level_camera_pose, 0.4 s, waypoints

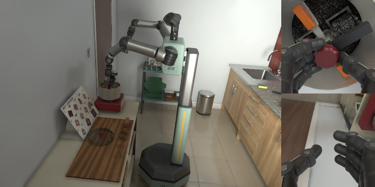R -141 550 2208, -28 96 -4, 12 -1 -99, 19, tips 0 -19 145, 23 17 147, 0 18 147, -23 17 146. L -256 771 1823, 0 100 0, -62 0 -78, 31, tips 0 22 144, 23 -13 144, 0 -27 146, -23 -15 144. Base. Camera 1016, 2 43 90, 100 -5 0
R465637802472596496512499401019t500500500i500500500m500500500r500500500 L436693706500600500438500422031t500500500i500500500m500500500r500500500 B500500500

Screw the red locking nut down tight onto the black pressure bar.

L436693707500600500400500504016t500473487i500506498m500522494r500508497
